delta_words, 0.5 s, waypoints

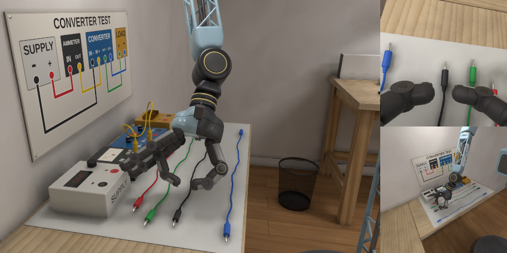R -11 346 575, -22 77 -60, -97 -13 18, 20, tips 0 -23 158, 30 125 157, 0 20 160, -30 122 159. Camera 408, 0 35 94, 100 0 0

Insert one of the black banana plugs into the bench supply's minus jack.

R left 7 down 42 near 12 tipaway 1 cw 6 tipright 1 open 1t500500500i500499500m500500500r500504496
